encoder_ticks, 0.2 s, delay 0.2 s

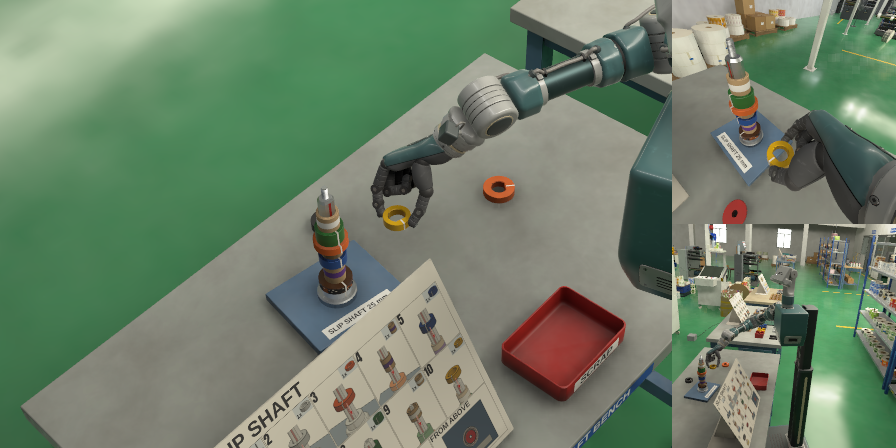R joints 36 53 -58 116 39 -47 70, 499 -68 128, -2 50 -86, 100 3 -1, 24, tips 16 19 124, 15 72 125, 6 45 63, -10 42 56, -22 42 51. Torso joints 753. Base. Camera -86 976 1396, 38 -57 -73, -87 -48 -8
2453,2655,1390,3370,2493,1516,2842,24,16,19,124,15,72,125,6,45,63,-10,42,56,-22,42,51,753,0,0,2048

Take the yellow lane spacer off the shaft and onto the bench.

2333,2636,1383,3268,2386,1650,2843,9,16,32,122,16,60,123,6,45,63,-11,42,57,-21,42,51,753,0,0,2048
